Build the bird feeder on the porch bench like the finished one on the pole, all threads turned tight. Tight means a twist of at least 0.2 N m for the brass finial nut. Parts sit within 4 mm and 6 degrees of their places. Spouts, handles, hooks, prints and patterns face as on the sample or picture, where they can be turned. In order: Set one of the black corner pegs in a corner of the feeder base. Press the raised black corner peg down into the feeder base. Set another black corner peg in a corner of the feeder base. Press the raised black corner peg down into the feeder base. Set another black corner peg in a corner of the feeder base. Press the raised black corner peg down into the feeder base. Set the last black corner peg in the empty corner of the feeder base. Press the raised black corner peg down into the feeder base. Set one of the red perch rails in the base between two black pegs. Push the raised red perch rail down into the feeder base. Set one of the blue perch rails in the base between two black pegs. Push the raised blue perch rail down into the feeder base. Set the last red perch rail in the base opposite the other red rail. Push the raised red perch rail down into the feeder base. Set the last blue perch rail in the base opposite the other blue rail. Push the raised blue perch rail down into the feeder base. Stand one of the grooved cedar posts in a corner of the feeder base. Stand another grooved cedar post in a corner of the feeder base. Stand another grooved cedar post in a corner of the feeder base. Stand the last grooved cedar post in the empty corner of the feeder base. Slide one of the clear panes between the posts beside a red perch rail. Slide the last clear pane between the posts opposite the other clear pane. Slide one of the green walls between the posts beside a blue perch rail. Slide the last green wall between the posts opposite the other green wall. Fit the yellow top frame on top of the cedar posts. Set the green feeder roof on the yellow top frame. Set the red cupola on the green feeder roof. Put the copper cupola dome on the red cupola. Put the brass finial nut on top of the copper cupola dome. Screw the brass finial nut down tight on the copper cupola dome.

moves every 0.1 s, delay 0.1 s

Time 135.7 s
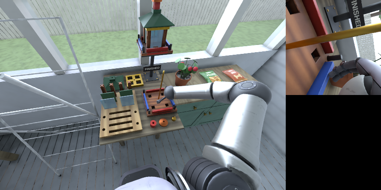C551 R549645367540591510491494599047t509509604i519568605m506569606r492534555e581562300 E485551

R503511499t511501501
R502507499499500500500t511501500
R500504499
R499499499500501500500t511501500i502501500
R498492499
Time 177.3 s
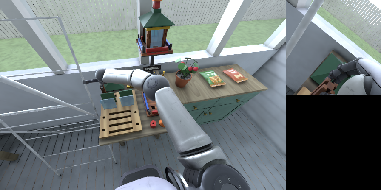C551 R432625369475597495480500598016t513524604i520553605m505553605r492534554e511565310 E485551

R502471499i499488496r500500498e507489501
R506459499r500500498
R515449498
R526445497r500500498
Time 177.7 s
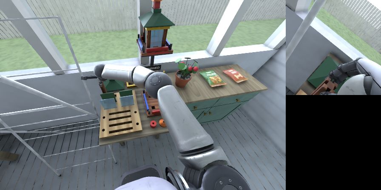C551 R433617369475597495481500598015t513525604i520553605m505553605r492534551e513562310 E485551

R536445496e541468501
R543449494
R549457490r500501498
R553464485
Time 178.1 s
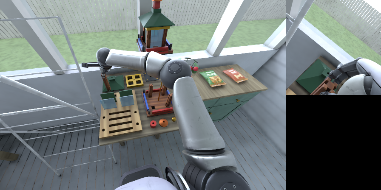C551 R444598368475597495481500598015t513525604i520553605m505553605r492534549e526550310 E485551

R557473479e563482490
R559482474
R558491470r499501499
R558500467
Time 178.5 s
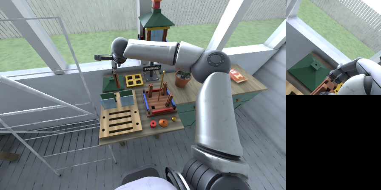C551 R464588362475597495481500598015t513525604i520553605m505553605r492535548e548543307 E485551

R556508465
R555514465e560515475
R554521467
R553526470
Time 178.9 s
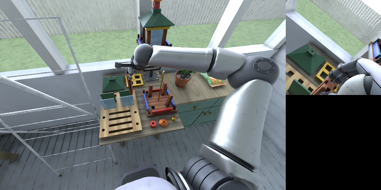C551 R484589350475597495481499598015t513525604i520553605m505553605r491536547e570544299 E485551

R552533476
R549537483
R545542494
R540544503
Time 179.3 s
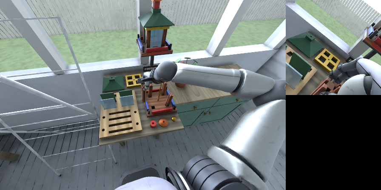C551 R503600342475597495481500598015t513525604i520553605m505553605r491536547e588554289 E485551

R532541510
R524535512500500500500
R514526510
R506518506
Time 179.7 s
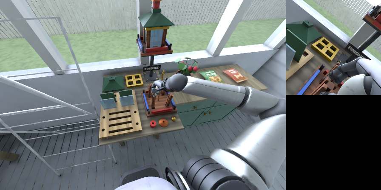C551 R516614344475597495480500598015t513525604i520553605m505553605r491536547e595564282 E485551

R501509502
R500504500
Ri498487495m500489496r500501500
hold
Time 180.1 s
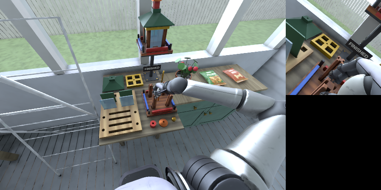C551 R518619345475597495480500598015t513525604i520553605m505553605r491536547e595565282 E485551

hold
hold
hold
R498499500
hold
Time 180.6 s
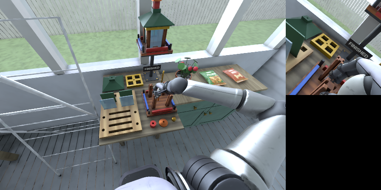C551 R518619346475597495480500598015t513525604i520553605m505553605r491536547e595565282 E485551

R498499500
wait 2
R499500500500501500500
R499501500501504499500
R499503500501505499500
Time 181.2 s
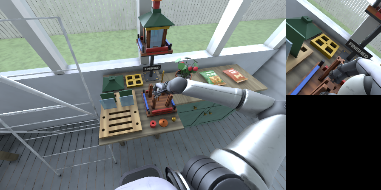C551 R518619346474597495481500598015t513525604i520553605m505553605r491536547e595565283 E485551

R499505499
R499506499500501499500
R499507499
R499505500
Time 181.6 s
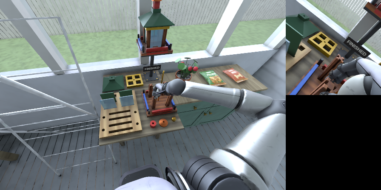C551 R518621346475597497485499599015t513525604i520553605m505553605r491536547e595565283 E485551

R499504499
R500504499499500500500
hold
hold
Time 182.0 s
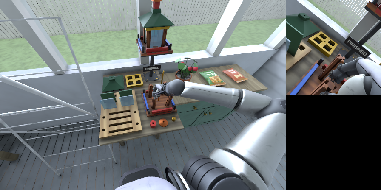C551 R518622346475597497485499599015t513525604i520553605m505553605r491536547e594565284 E485551

hold
R499507499t503526489i497485494m499487494
R500510499t503527489
R500512499
R500512500t503527488
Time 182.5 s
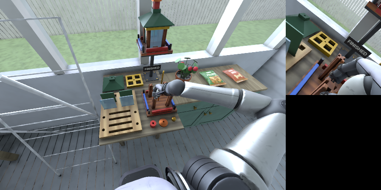C551 R518623346475597497485499599015t513525604i519552605m505553605r491536547e594565284 E485551

R499512499
R500513499
R500513499498500499500i499486495m500487494
R500513499
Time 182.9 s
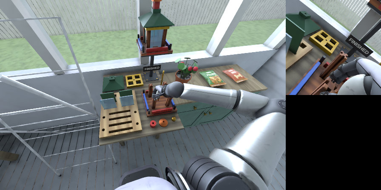C551 R518625346475597497485499599014t513526604i518552605m505553605r491536547e594565285 E485551

R500513499
hold
hold
hold
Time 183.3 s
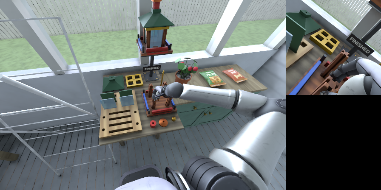C551 R518626346475597496484500599013t514527603i519553605m506553604r491536547e594565285 E485551

R500507499
R500505499499500500500
R499502500500500500500
R499500500t502525489i499486495
Rt501518494i500491497m499492497r501499502
Rt500503499i501501499m499502499r501498505
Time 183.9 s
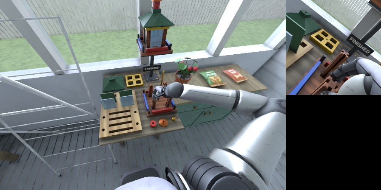C551 R518626346475597497485500599013t514527603i519553605m506553604r491536547e594565285 E485551

Rt499492501i501508501m500508501
Rt499491501i500509501m499509501r500498506
Rt499490501i500508501m499508501r500499505
Rt500495500i500503500m499503500
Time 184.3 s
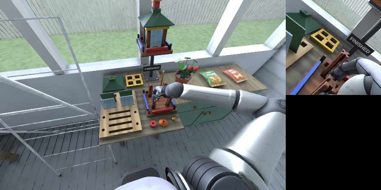C551 R518626346475597496485500599026t513521604i520559606m506559605r492534552e594565285 E485551

R499499499t500499500
R499498499
R499492499
R499485499
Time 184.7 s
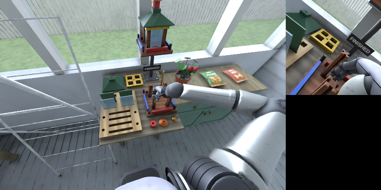C551 R518626346475597496484500599033t513516604i520562606m505562605r492534556e594565284 E485551

R497473499501500497500
R494463498501500494500e497490502
R485458495502499488500e488481512
R475461491502499484500
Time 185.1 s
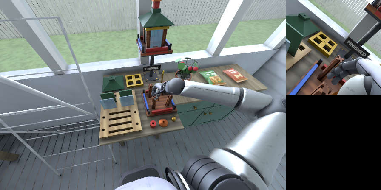C551 R517618346478598497484499599033t513517604i520562606m505562605r492534556e594563284 E485551

R462472489503499480500
R454485489504499479500t500505500i500495500m500496500
R449498493504499479500i500494500
R448507498504499479500t500505500i500494500m500495500
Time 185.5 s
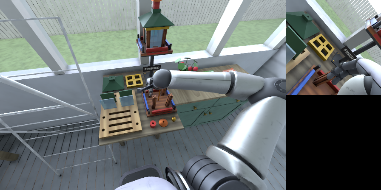C551 R507608343500600500483500599031t513518605i520561606m505562605r492534556e581551294 E485551

R450514505504499479500t500504500i500495500m500495500
R452518511504499479500t500504500m500495500e419493526
R454520515504499479500t500504499i500497499m500499499e421503520
R456521515503499480500t501513496i499493498m500495498r500500498e424511514
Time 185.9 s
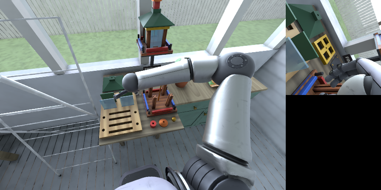C551 R490611344526596505482500598019t513523605i520554606m505555605r492534556e554543306 E485551

R460521512503499484500t500501500i499500500m501499500r499500500
R465520509503499487500i500502501
R476516506502499492500t499494502r500500501
R485513503
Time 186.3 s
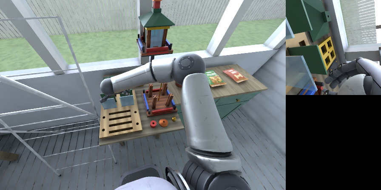C551 R477618349546588508481500598012t513528604i519552605m505553605r491534555e529547309 E485551

R494508501
hold
hold
hold
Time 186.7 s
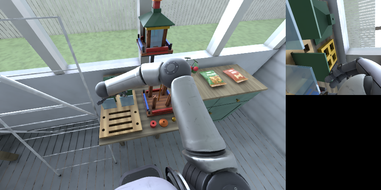C551 R473622350549587509481500598016t512525605i520554606m506553605r492534555e523550310 E485551

hold
hold
hold
R501499499
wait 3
